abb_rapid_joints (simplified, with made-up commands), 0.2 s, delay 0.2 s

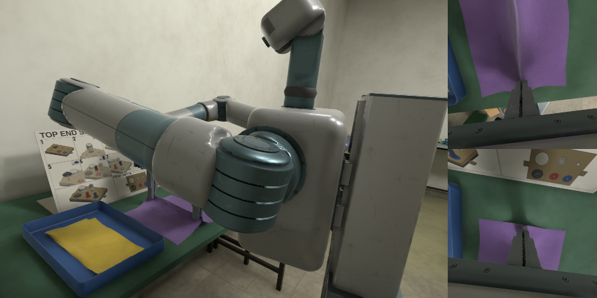R joints 98 36 -105 110 -88 78 -97, 570 -161 42, 0 0 -100, -18 -98 0, 2. L joints 100 -5 -102 120 -88 74 -67, 346 -117 43, 0 0 -100, -18 -98 0, 2. Torso joints 633. Base. Camera -27 553 448, 39 -89 -23, -90 -42 8
T_ROB_R: MoveAbsJ [98.3,35.8,-105.3,109.7,-87.7,77.8,-96.6], v10, fine, tool0;
T_ROB_R: g_MoveTo 2.3;
T_ROB_L: MoveAbsJ [99.9,-4.6,-101.9,120.1,-88.1,74.5,-67.2], v10, fine, tool0;
T_ROB_L: g_MoveTo 2.2;
Set_torso [632.9];
Set_base [0.0,0.0,0.0];

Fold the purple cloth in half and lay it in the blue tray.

T_ROB_R: MoveAbsJ [107.3,34.4,-101.0,107.1,-77.0,85.1,-98.4], v300, fine, tool0;
T_ROB_R: g_MoveTo 0.0;
T_ROB_L: MoveAbsJ [108.2,-1.2,-91.3,119.4,-75.2,80.0,-71.6], v300, fine, tool0;
T_ROB_L: g_MoveTo 0.0;
Set_base [-0.1,-0.1,0.0];
